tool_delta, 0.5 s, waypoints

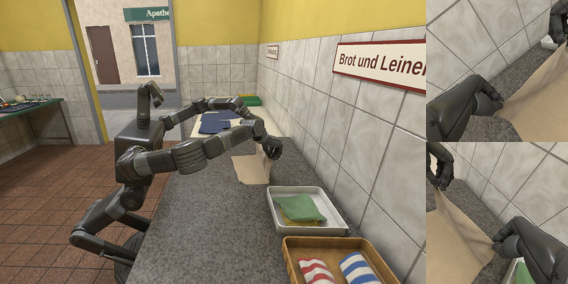R 253 464 866, 10 98 19, 91 -16 38, 0, tips 13 43 124, 21 49 125, 5 50 126, -13 47 122, -28 49 109. L 245 463 1103, 13 98 -14, -97 16 21, 0, tips 15 -40 125, 21 -50 126, 6 -48 126, -13 -47 122, -28 -49 109. Base. Camera 604, -1 41 91, 100 3 0

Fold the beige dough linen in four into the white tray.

R510465516489500500500t506534482i497480491m499487493r500500500l500501500 L507538515511500498500t505462480i497521490m499511494r500499500l500499500 B500500500
